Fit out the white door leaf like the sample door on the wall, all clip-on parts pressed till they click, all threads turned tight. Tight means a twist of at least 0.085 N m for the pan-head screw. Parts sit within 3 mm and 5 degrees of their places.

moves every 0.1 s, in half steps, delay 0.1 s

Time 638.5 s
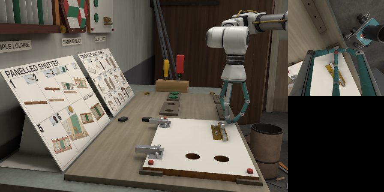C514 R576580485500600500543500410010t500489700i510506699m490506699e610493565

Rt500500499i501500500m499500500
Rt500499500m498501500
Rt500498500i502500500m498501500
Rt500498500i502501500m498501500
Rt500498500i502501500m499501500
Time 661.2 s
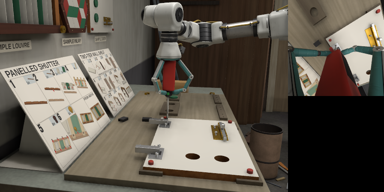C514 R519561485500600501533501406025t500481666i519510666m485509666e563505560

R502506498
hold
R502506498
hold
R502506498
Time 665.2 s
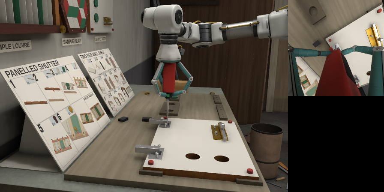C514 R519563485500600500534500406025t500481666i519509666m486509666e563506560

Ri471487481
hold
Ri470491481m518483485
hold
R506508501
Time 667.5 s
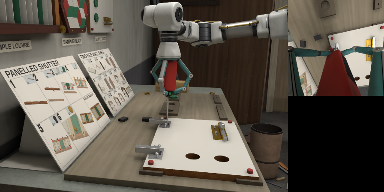C514 R519561485500600500561500421025t500482666i517511666m484508666e563505560

hold
R502494498500498500500
hold
R502486498
R503476496
R500458482
R497450463500502500500
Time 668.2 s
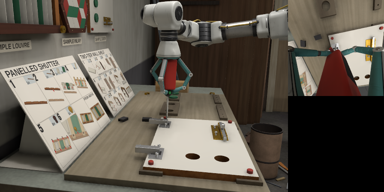C514 R519560485501600500562500421025t500482666i517511666m484508666e563504560

R492462440i471487479m521484484
R490482426
R491506436
R494516457
R499514480
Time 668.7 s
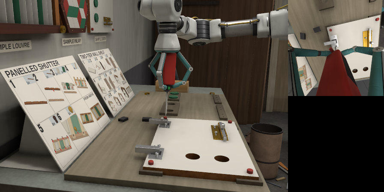C514 R517554474501600500561500421025t500482666i517511666m484508666e558502549

hold
hold
hold
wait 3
R504498501
R504500501
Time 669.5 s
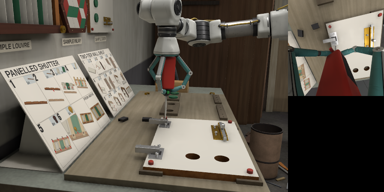C514 R516557472501600500561500421025t500482666i517511666m484508666e558503548

hold
hold
hold
R504496499
R508504501i471486479m521485484
R510512503
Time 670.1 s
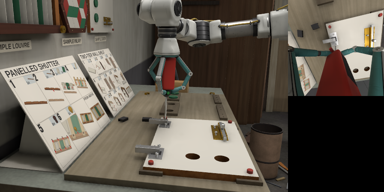C514 R516558472501600500561500421025t500482666i517511666m484508666e558504548

R509516505
R506514503
R504510501
R502510498
R504510499
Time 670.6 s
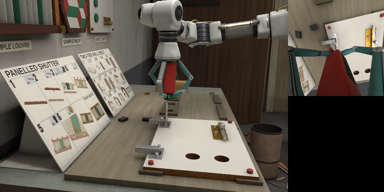C514 R517561473500600500561500421025t500482666i518511666m485508666e559505549

hold
hold
R502508498
hold
hold
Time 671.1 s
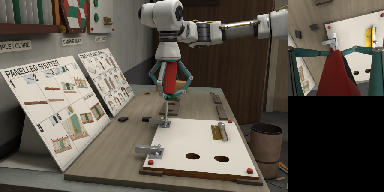C514 R517561473500600500561500421025t500482666i518511666m485508666e559505549

hold
Rt500519489i471485479m521486485
hold
R504508499
hold
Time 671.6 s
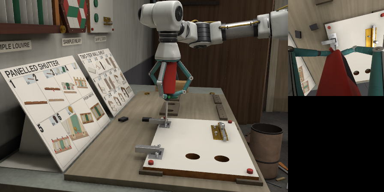C514 R517561473500600500561500421025t500481666i518511666m485508666e558505549

hold
hold
hold
hold
hold
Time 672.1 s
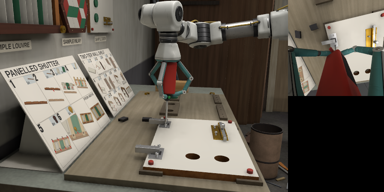C514 R517561473500600500561500421025t500481666i518511666m485508666e558505549

R504508499
hold
hold
hold
hold
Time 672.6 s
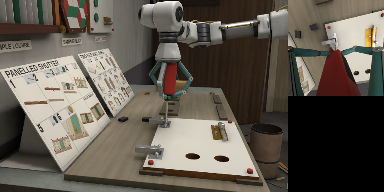C514 R517561472500600500561500421025t500481666i518511666m485508666e558505549

R502508498
hold
hold
hold
hold
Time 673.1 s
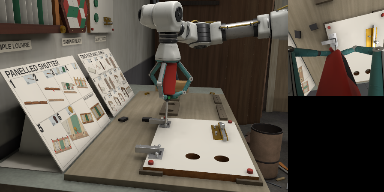C514 R517562472500600500561500421025t500481666i518511666m485508666e558506549

R504508501i472485479m521487485
hold
hold
hold
hold
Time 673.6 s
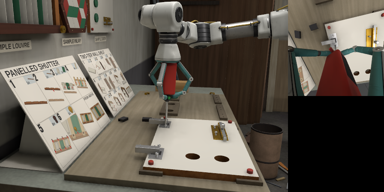C514 R517562473500600500561500421025t500481666i518511666m485508666e559506549

hold
R504508499
hold
hold
hold
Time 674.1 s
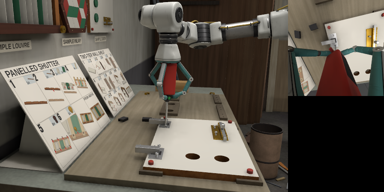C514 R517562473500600500561500421025t500481666i518511666m485508666e559506549

hold
hold
hold
hold
R504506499
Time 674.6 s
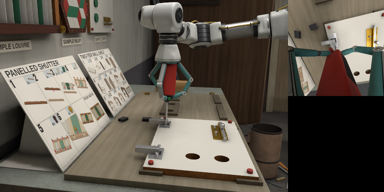C514 R517562473500600500561500421025t500481666i518511666m485508666e559506549

hold
hold
hold
hold
R504506499
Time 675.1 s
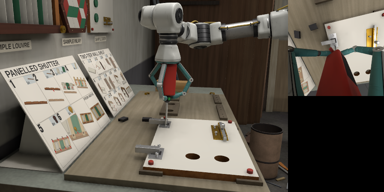C514 R517563473500600500561500421025t500481666i518511666m485508666e559506549

hold
hold
R502506498
hold
R504508499
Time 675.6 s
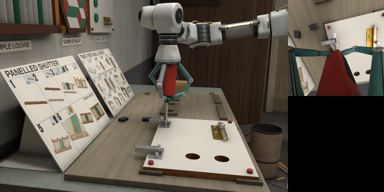C514 R517563472500600500561500421025t500481666i518511666m485508666e559506549

hold
hold
hold
Ri472484479m521488485
R504506501500502500500i473486481
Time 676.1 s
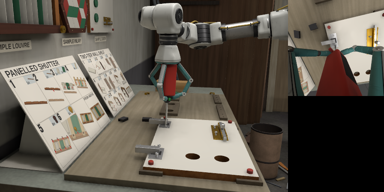C514 R517563472500600500562500421025t500481666i519509666m487510666e559506549

R506506501
Ri471489481m518484485
hold
R506508501
hold
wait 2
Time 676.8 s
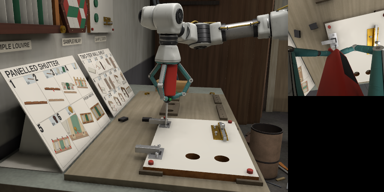C514 R517563472500600500562500422025t500481666i520508666m487511666e559506549

R504502501
R504498501i470490481m518483484
R504496501500500498500
R506496501500496498500
R506496501500484498500
R506496501500474498500
R506496501500466498500i470490481m519482484
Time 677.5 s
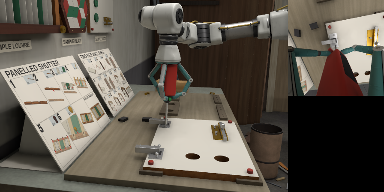C514 R517563472500600500565500424025t500481666i520509666m487510666e559506550

R504494501500466498500i470489480
R504492499500472500500i470488479
R504490499500482500500
R504486499
R502486498
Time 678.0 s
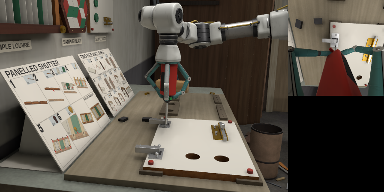C514 R517563473500600500580500440025t500482666i518511666m485509666e559505550

R502488498
hold
hold
hold
R502486498
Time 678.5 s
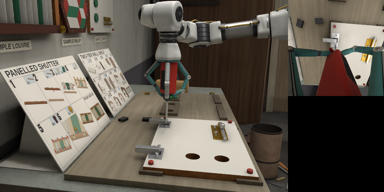C514 R517561473500600500581500441025t500482666i518511666m485509666e559505550

R503474494500502500500
R499460478500510500500
R496454455500518500500
R488458422500524500500e474472428
R484470397502530500500e470462407
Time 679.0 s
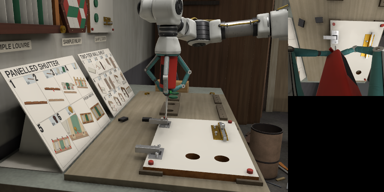C514 R516556468501600500577499436025t500482666i518511666m485509666e557503546

R480480380502534500500
R479490374502534502500
R479494372500534502500
R481498376500534502500
R483502387500532502500
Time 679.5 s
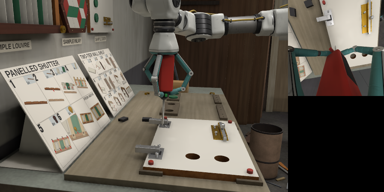C514 R512553446501600501561500421025t500482666i518511666m485509666e552497523

R485506403500528502500
R489514430500522502500
R494516455498516502500
R499512478
hold
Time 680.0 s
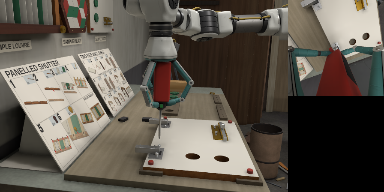C514 R508556426501600501544500410025t500482666i518511666m485509666e552496502

hold
R504496499500500502500
hold
hold
hold
